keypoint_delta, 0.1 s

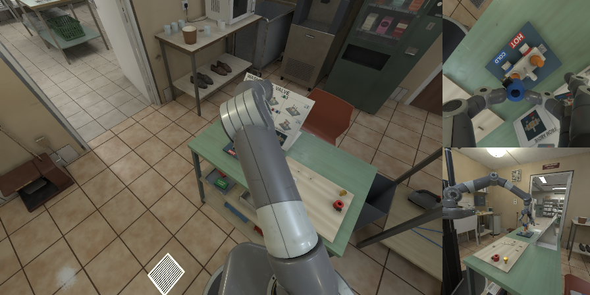R 153 743 662, -2 100 0, -5 0 100, 28, tips 0 -28 158, 30 95 176, 0 23 160, -30 95 176. Base. Camera 878, 0 78 63, 100 0 0

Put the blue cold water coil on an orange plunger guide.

R500508500499500515500500486t500507497i500500500m500490496r500500500 B500500500
